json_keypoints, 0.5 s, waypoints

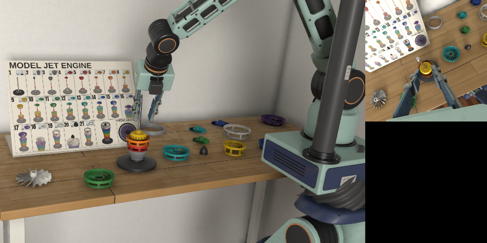R 348 412 935, 50 -9 -86, -18 -98 0, 34. Base. Camera -768 911 1300, 83 -47 -30, -46 -88 10
{"arm": {"points": [288.0, 422.9, 1038.0, 352.9, 438.4, 934.7, 343.0, 385.5, 934.5]}, "base": [0.0, 0.0, 0.000]}

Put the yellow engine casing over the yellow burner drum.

{"arm": {"points": [263.4, 402.7, 1053.5, 334.0, 432.4, 950.0, 309.8, 341.8, 949.9]}, "base": [-0.1, 0.2, 0.000]}
